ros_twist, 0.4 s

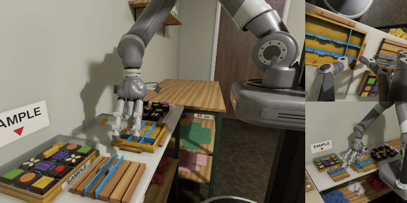R 491 146 76, -5 15 -99, -26 95 16, 19, tips 0 -22 175, 30 116 164, 0 20 178, -30 117 163. Camera 242 657 336, 31 -91 -28, -95 -32 0

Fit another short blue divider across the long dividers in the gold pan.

twist: {linear: {x: 0.022, y: 0.225, z: 0.023}, angular: {x: 0.03, y: 0.00, z: 1.79}}
gripper: {position: 0.020}
thumb: {thumb_x: 0.000, thumb_y: 0.000, thumb_z: 0.000}
index: {index_x: 0.000, index_y: 0.009, index_z: -0.010}
middle: {middle_x: 0.000, middle_y: 0.000, middle_z: 0.000}
ring: {ring_x: 0.000, ring_y: 0.005, ring_z: -0.003}
